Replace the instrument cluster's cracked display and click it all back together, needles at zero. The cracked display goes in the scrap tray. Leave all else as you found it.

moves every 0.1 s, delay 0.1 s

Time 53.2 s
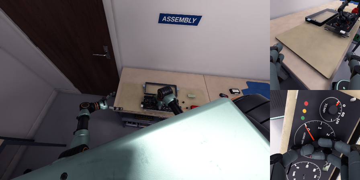C560 R544696331494599510479488597001t500489630i512514632m488500627e577626251 L466688334579542544548500413126t500575645i512426647m488426647e440626241 E480560

R500498500
R500498500501500500500
hold
hold
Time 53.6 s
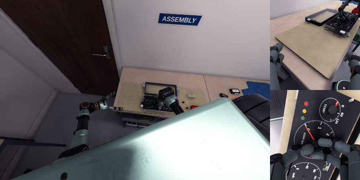C560 R544696330492599513479486597000t500489630i512514632m488499628e577626250 L466688334579542544548500413126t500575645i512426647m488426647e440626241 E480560

R500498501493500494500
R499498501487500488500
R499498501490500491500
R500498500496500497500t500510494i500489495m500499499
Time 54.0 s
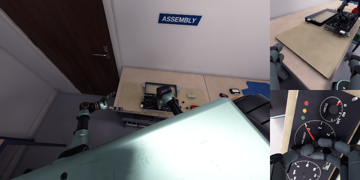C560 R544696331503600501478499598000t500489630i512513631m488499628e570628256 L466688334579542544548500413126t500575645i512426647m488426647e440626241 E480560

hold
hold
Rt500508495i500492496
Rt500503499i500497499
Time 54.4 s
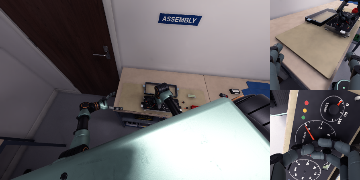C560 R544696331503600500478501598000t500489631i512513632m488499628e569628257 L466688334579542544548500413126t500575645i512426647m488426647e440626241 E480560

Rt500499500i500501500m500501500
Rt500497500i500502500m500502500
Rt500496499i500504500m500504500
Rt500495499i500505500m500505500
Rt500492499i500508499m500516501
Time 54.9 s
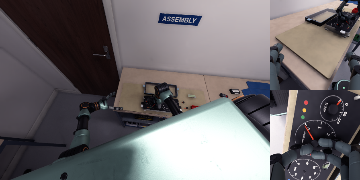C560 R544696331503600500478501598006t500486630i512516632m488502628e570628256 L466688334579542544548500413126t500575645i512426647m488426647e440626241 E480560

Rt500494499i500504499m500515502
Ri500501499m500512502
Rt500499500m500506502
Rm500503501
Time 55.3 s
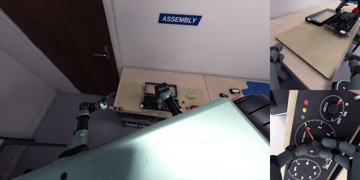C560 R544696331503600500478501598022t500480629i512520631m488517630e570628257 L466688334579542544548500413126t500575645i512426647m488426647e440626241 E480560

Ri500499500
hold
hold
R500503499503500502500
R500506499505500504500
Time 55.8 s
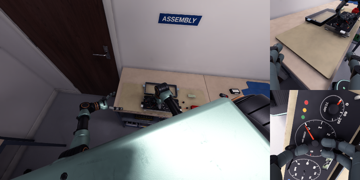C560 R544697331502600501478499598022t500479630i512519631m488519630e570628256 L466688334579542544548500413126t500575645i512426647m488426647e440626241 E480560

R501504499504500504500
R500501499
hold
hold
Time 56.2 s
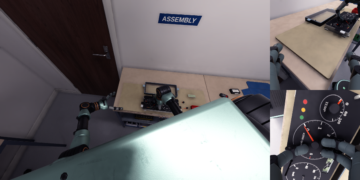C560 R544698331499600505478495598022t500479630i512519631m488519630e572628254 L466688334579542544548500413126t500575645i512426647m488426647e440626241 E480560

Rt500505500i500496500m500496500
Ri500495500m500495500
Rt500505500i500495500m500495500
Rt500504500i500495500m500495500
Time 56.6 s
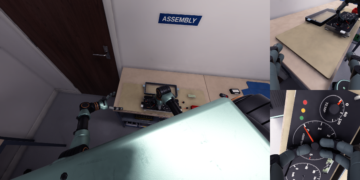C560 R544698331499600505478495598014t500484630i512515631m488514630e572628254 L466688334579542544548500413126t500575645i512426647m488426647e440626241 E480560

Ri500495500m500495500
Rt500503500i500500499m500495500
Rt500504500i500501500m500495500
Rt500499499m500495500
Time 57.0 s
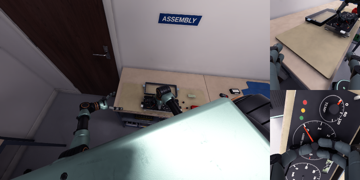C560 R544698331499600505478495598007t500487630i512514631m488509631e572628254 L466688334579542544548500413126t500575645i512426647m488426647e440626241 E480560

Rt500500499i500499500m500498500
Rt500503498i500496498m500499499
Rt500507496i500494497m500497497
Rt500505497i500495498m500498498
Rt500504498
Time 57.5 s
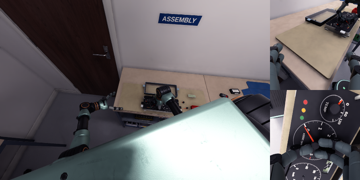C560 R544698331499600505478495598004t500488629i512514631m488505629e572628254 L466688334579542544548500413126t500575645i512426647m488426647e440626241 E480560

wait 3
R500497499
R500496499
R500496499
Rt500505497i500494497m500499500
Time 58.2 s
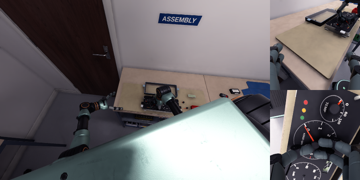C560 R544697331499600505478495598004t500488629i512514631m488505629e573628254 L466688334579542544548500413126t500575645i512426647m488426647e440626241 E480560

Rt500506497m500498500
Rt500506496i500493496m500498499
R500498499501500500500t500508495i500492496m500497499
R500498499504500503500i500491496
R500498499507500506500m500498499
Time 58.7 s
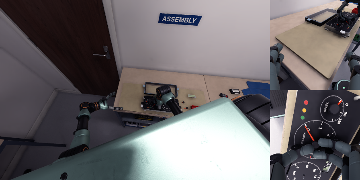C560 R544697330498600506478494597002t500489629i512514631m488502628e574627253 L466688334579542544548500413126t500575645i512426647m488426647e440626241 E480560

Rt500509495i500490495m500498499
Ri500489495
hold
hold
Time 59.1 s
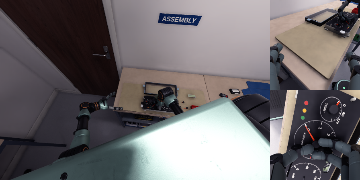C560 R544697331494599511479488597001t500489630i512514632m488501627e576627251 L466688334579542544548500413126t500575645i512426647m488426647e440626241 E480560

R499499501491500492500
R499498501483500485500
R499498501488500489500
hold
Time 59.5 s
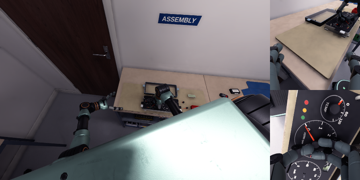C560 R544697331507600496478505597001t500489630i512513632m488500627e567629259 L466688334579542544548500413126t500575645i512426647m488426647e440626241 E480560

R500499499499500499500
hold
hold
R501500499510500509500t500507495i500492496m500501501
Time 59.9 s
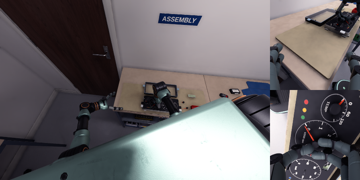C560 R544697331508600495478507597001t500489630i512513632m488500627e566629259 L466688334579542544548500413126t500575645i512426647m488426647e440626241 E480560

R501500498519500516500t500505496i500494497m500502502
R501499498514501512500t500506496
R500499499t500507496i500492496m500501500
R499499500501500501500i500491495m500499499
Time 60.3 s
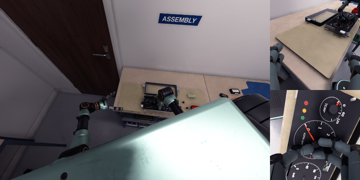C560 R544697331493599513480486597002t500489630i512514632m488502629e576626251 L465688334579542544548500413126t500575645i512426647m488426647e439626241 E480560

hold
hold
R500499501489500491500t500509495i500490495m500498499
R499499501480500483500t500510494i500489495
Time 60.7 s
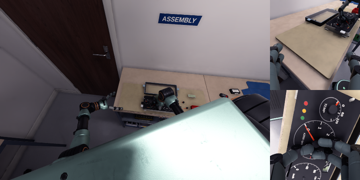C560 R544697331494599511479488597001t500489630i512514631m488501628e573628254 L465688334579542544548500413126t500575645i512426647m488426647e440626241 E480560

R499498501485500486500t500509494i500490495
hold
Rt500510493
hold
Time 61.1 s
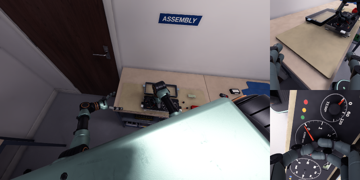C560 R545697330510599493479509597001t500489631i512513631m488500627e566629259 L466688334579542544548500413126t500575645i512426647m488426647e440626240 E480560

R500499499502500502500
R501500499511500510500t500509493i500491496
R501500498521500518500t500506495i500493497m500502501
R501499499517500515500t500506496
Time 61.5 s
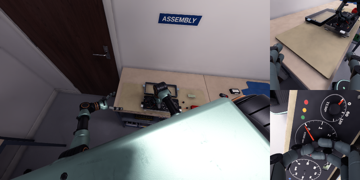C560 R544697330500600504479496598001t500489630i512514631m488500627e575627252 L466688334579542544548500413126t500575645i512426647m488426647e440626241 E480560

R500499500507500507500m500501501
R499499500t500507496i500491496
Rt500508494i500490495m500499499
Rt500507495i500492496
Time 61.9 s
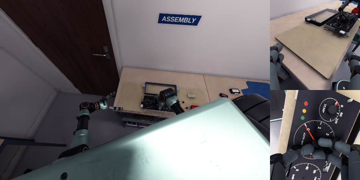C560 R544697331490598515480483596001t500489630i512514632m488501628e579626249 L465688334579542544548500413126t500575645i512426647m488426647e439626241 E480560

Rt500503499i500497499m500499500
Rt500499500i500501500m500501501
Rt500498500i500502500m500503501
Rt500497500i500504500m500505500
Rt500496500i500505500m500505500
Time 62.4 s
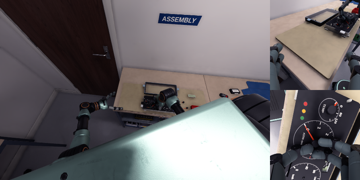C560 R544697331490598515480483596004t500487630i512515632m488502628e579626249 L465688334579542544548500413126t500575645i512426647m488426647e440626241 E480560

Rt500491499i500508499m500514501
Ri500504499m500513502
Rt500496499i500500499m500511502
hold
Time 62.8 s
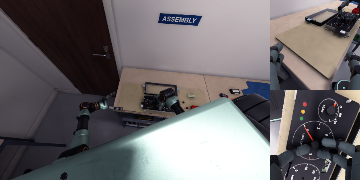C560 R544697331490598515480483596022t500479629i512521631m488515630e579626249 L466688334579542544548500413126t500575645i512426647m488426647e440626241 E480560

R500499499500500499500
R500501500495500495500
R499502500490500491500
R499502501492500493500
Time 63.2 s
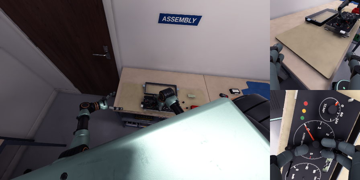C560 R544697331495599510479489597022t500479629i512519631m488518630e574627253 L465688334579542544548500413126t500575645i512426647m488426647e440626241 E480560

R499502500
hold
R501499498500500500500
hold
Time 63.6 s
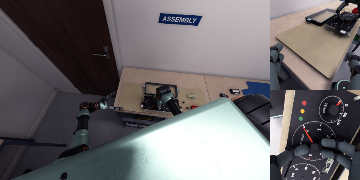C560 R544698331499600505479495598022t500479629i512519631m488518630e572628254 L466688334579542544548500413126t500575645i512426647m488426647e440626241 E480560

R500499499
Rt500504500i500496500m500497500
Rt500506500i500495500m500495500
Ri500495500
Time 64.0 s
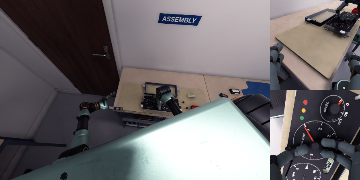C560 R544698331499600505479495598019t500481629i512518631m488517630e572628254 L466688334579542544548500413126t500575645i512426647m488426647e440626241 E480560

Rt500504500i500495500m500495500
Ri500495500m500495500
Rt500502500i500500499m500495500
Rt500503500i500500499m500495500
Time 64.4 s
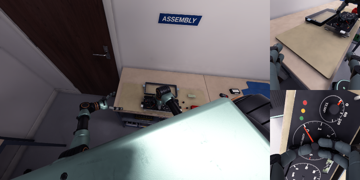C560 R544698331499600505479495598009t500486629i512513631m488511630e572628254 L466688334579542544548500413126t500575645i512426647m488426647e440626241 E480560

Rt500498500m500495500
Rm500495500
Rt500502499i500497499m500499499
Rt500510495i500492496m500496496
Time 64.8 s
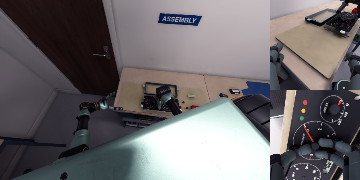C560 R544698331499600505479495598008t500485629i512514631m488506631e572628254 L466688334579542544548500413126t500575645i512426647m488426647e440626241 E480560

Rt500515491i500488493m500492493
Rt500511493i500490494m500494495
Rt500510494i500489495m500496499
Rt500510494
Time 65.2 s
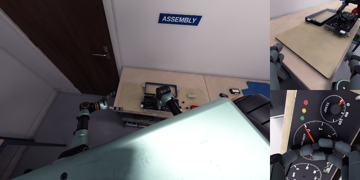C560 R544698331499600505479495598001t500489629i512514631m488500626e572628254 L466688334579542544548500413126t500575645i512426647m488426647e440626241 E480560

Ri500488494m500498500
Rt500512492i500486493m500497499
Rt500514491i500485492m500496498
Rt500515490i500484491m500496497
Ri500483491m500495497
R499499500t500515490
R498498499
R497497499i500482491m500495497
R497496499
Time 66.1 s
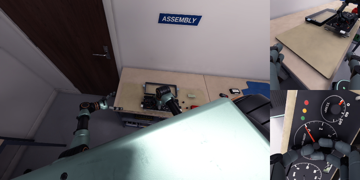C560 R543698330499600505479495598000t500490629i512514631m488498626e571628254 L465688334579542544548500413126t500575645i512426647m488426647e439626241 E480560

R497495499
R497495498t500516488i500481489m500494496
hold
R498498500
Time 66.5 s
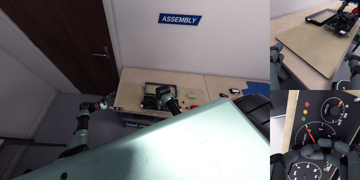C560 R543697330499600505479495598000t500491629i512513631m488498627e571628253 L466688334579542544548500413126t500575645i512426647m488426647e440626241 E480560

R499498500
Rt500515490
R499498500t500514491i500484491m500495497
R500493500t500510494i500486493m500498499
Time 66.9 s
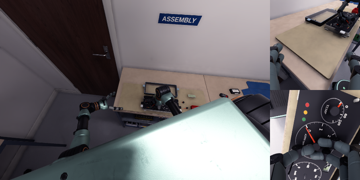C560 R543697330499600505479495598000t500491629i512513631m488498627e571628253 L466688334579542544548500413126t500575645i512426647m488426647e440626241 E480560

R502488501t500508496i500489494m500500501
R510488502500501500500t500506497i500490495m500502501
R520490505500503500500t500503499i500493496m500504502
R533493508500505500500t500502499i500493497m500504502
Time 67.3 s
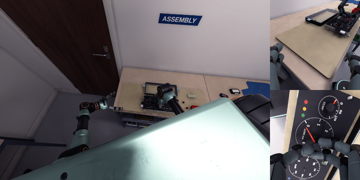C560 R547692332499600505480495598000t500490630i512514632m488500628e578627255 L466688334579542544548500413126t500575645i512426647m488426647e440626241 E480560

R543497512500507500500t500502499
R552500515500508500500
R558500516500508500500
R561499517500509500500
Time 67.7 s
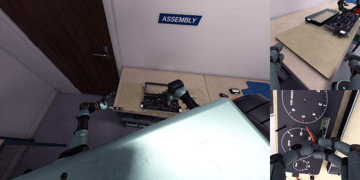C560 R569692338500600505492495600002t500489630i512513632m488502629e598617263 L466688334579542544548500413126t500575645i512426647m488426647e440626241 E480560

R561498518500510500500
R561498518500510500500
R557500516500508500500
R551503514501507499500
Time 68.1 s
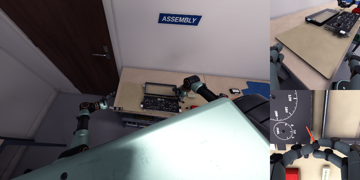C560 R595692346500600504506496600002t500489630i512513632m488502630e612604271 L465688334579542544548500413126t500575645i512426647m488426647e439626241 E480560

R542506512501507499500
R529509507
R517512503500502500500
R507514501
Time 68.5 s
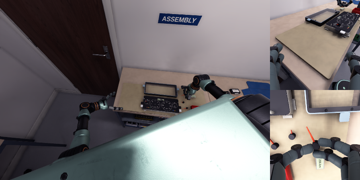C560 R609696350500600504513496599002t500489630i512513632m488502630e611604275 L465688334579542544548500413126t500575645i512426647m488426647e439626241 E480560

R501515500
R499514499
R499512498
R499509498
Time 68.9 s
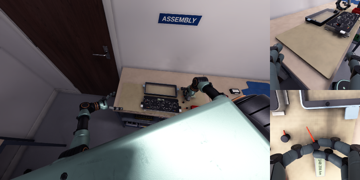C560 R610703350500600504513496599002t500489630i512513632m488502630e606608277 L465688334579542544548500413126t500575645i512426647m488426647e440626241 E480560

R500505499
R500502499
R499500499
hold
